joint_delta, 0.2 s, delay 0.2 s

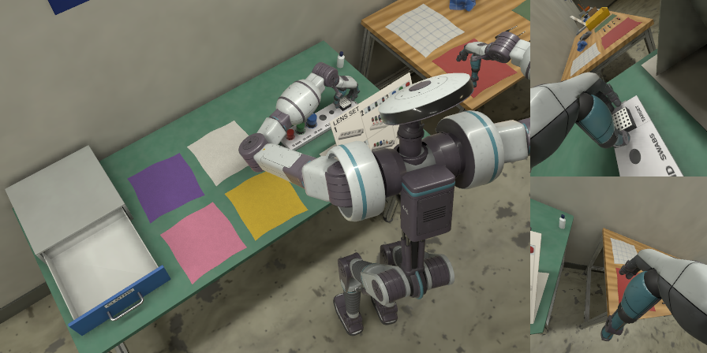R joints 69 107 -50 131 70 -52 47, 518 -502 281, 0 0 -100, 99 -15 0, 119, tips 21 -14 152, 30 130 154, 6 130 155. L joints 77 27 -65 95 67 -63 -15, 700 -72 55, 1 1 -100, -32 95 1, 60, tips 21 -18 153, 30 -100 155, 6 -97 154. Torso joints 475. Base. Camera -620 606 1742, 52 -11 -85, -28 -96 -5

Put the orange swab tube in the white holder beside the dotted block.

R500499501500499499501500t500500500i500500500m500500500 L531516527500547464481499i500503500m500500500 B500500500
